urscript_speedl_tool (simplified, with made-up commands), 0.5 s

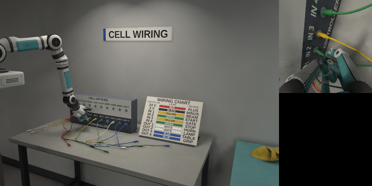R -412 569 1725, 32 76 56, -82 52 -24, 21, tips 0 28 98, 13 -4 146, -7 -11 122, -8 11 147, -26 -8 109. Base. Camera 643, 0 20 98, 100 -1 0

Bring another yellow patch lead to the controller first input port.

speedl(in_tool([-0.048, 0.063, -0.119, 0.02, -0.01, 0.00]), a=5)
rq_move(219)
set_thumb([0.000, 0.000, 0.000])
set_index([0.000, 0.000, 0.000])
set_middle([0.000, 0.000, 0.000])
set_ring([0.000, 0.000, 0.000])
set_little([0.000, 0.000, 0.000])
set_base([0.000, 0.000, 0.000])
